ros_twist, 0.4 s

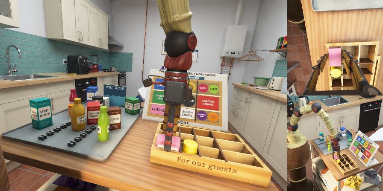R 431 -358 71, -1 0 -100, 100 1 -1, 56. Base. Camera 39 -360 288, 95 22 -22, 24 -97 7

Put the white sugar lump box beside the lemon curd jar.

twist: {linear: {x: 0.001, y: 0.001, z: 0.017}, angular: {x: 0.00, y: 0.00, z: 0.00}}
gripper: {position: 0.055}
cmd_vel: {linear: {x: 0.000, y: 0.000}, angular: {z: 0.000}}
